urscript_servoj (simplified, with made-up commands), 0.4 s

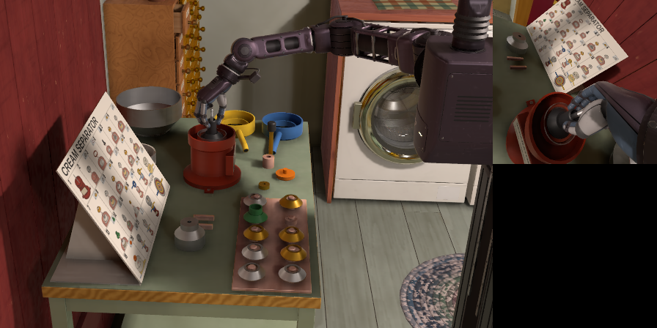R joints 77 60 -85 71 102 -48 -28, 580 -342 152, 0 0 -100, 86 51 0, 19, tips 13 23 104, 20 54 105, 5 54 105, -9 36 47, -18 35 43. Torso joints 644. Base. Camera 418 1341 892, 4 -89 -45, -100 -5 2
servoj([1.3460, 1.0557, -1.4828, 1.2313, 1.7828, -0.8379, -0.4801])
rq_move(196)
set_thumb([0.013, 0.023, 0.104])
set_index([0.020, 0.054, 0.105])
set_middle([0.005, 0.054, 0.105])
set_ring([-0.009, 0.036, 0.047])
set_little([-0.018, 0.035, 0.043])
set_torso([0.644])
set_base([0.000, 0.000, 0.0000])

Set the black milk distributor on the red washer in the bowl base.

servoj([1.4439, 1.1308, -1.5595, 1.4379, 1.7240, -0.8401, -0.3263])
rq_move(106)
set_thumb([0.013, 0.005, 0.104])
set_index([0.020, 0.071, 0.105])
set_middle([0.005, 0.072, 0.105])
set_ring([-0.009, 0.035, 0.050])
set_little([-0.018, 0.035, 0.045])
set_torso([0.640])
